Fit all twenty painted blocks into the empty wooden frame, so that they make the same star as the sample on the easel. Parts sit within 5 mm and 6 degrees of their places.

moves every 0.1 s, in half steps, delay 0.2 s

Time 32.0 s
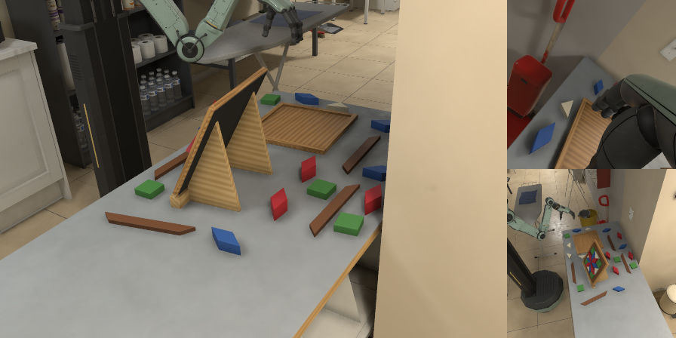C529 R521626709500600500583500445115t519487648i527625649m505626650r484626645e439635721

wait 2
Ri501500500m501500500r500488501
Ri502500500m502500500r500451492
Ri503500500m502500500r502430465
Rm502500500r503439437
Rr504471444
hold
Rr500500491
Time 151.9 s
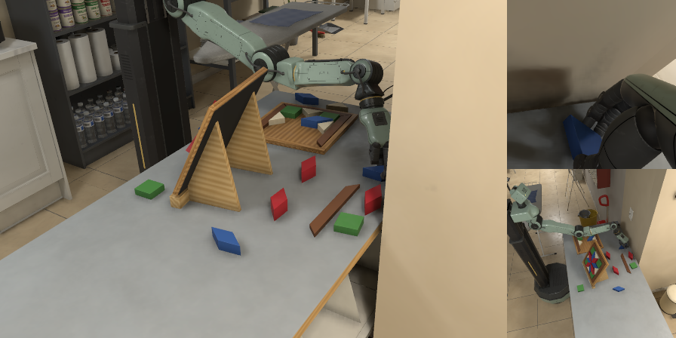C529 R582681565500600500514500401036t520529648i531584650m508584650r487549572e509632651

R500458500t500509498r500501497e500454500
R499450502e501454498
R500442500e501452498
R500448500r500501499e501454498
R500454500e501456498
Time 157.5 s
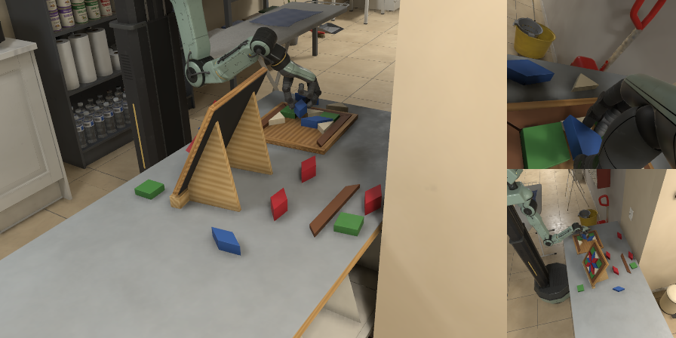C529 R533673665500600501597500526036t519529648i531584650m508584650r487551567e448653704

R500506503
R500508503
R500512503
R500512503500498500500
R500506503
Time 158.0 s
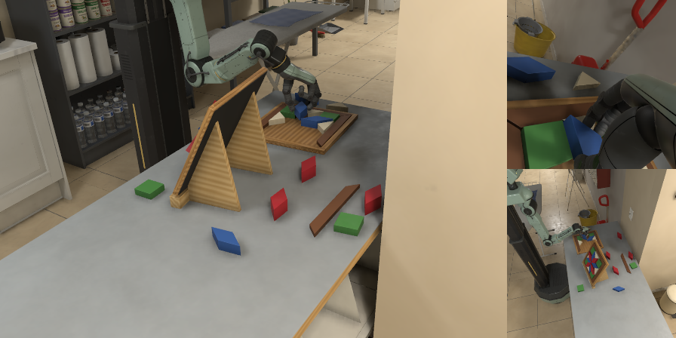C529 R533675665500600501597500526036t519529648i531584650m508584650r487551567e448653705

hold
R500500500
hold
hold
R500490500
R500480500
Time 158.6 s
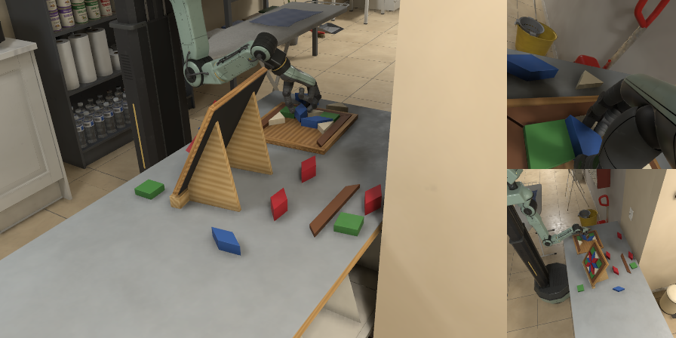C529 R533676666500600501596500526036t519529648i531584650m508584650r487551567e447654706

R500470500500498500500
R500464500
R500474500
hold
hold
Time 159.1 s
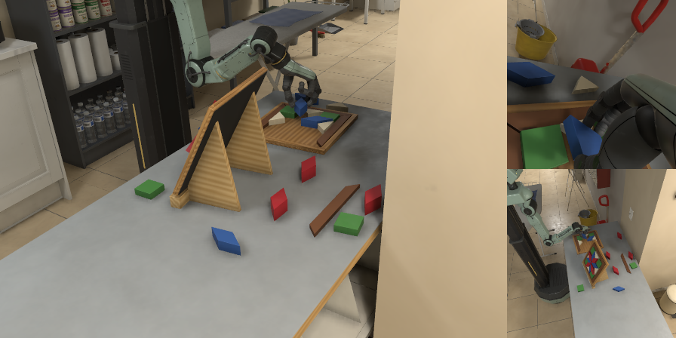C529 R533670666500600500596500527036t519529648i531584650m508584650r487551567e449653704

hold
R497502500
R497504500500502497500
R497506500
R499506502
R500514500t502509499i499495499m500495498
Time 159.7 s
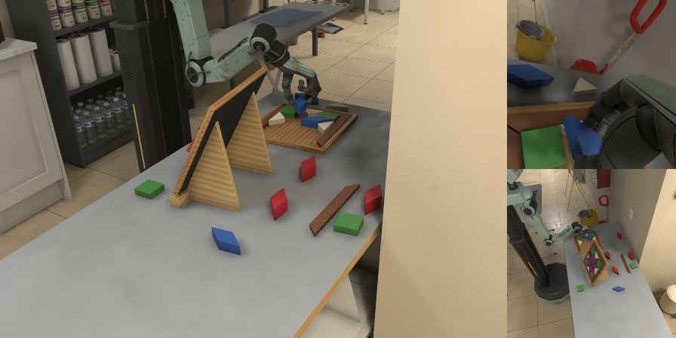C529 R533670666501600501596499527036t519529648i531584650m508584650r487551567e449653704

R500522500
R500524500
R500522500
R500514503
R499508504
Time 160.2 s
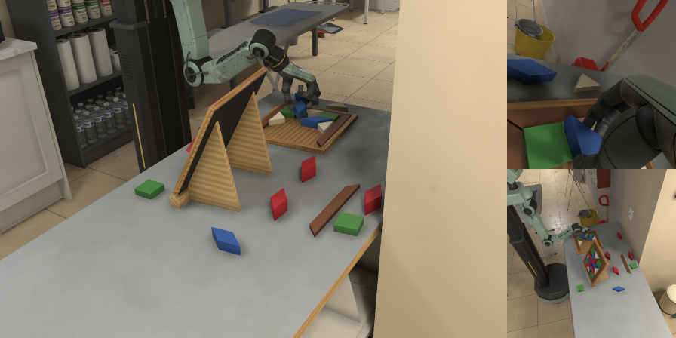C529 R532674666501600501596499526036t520528649i530584650m508584649r487551567e447654706

R500504503
hold
R499500502
hold
hold
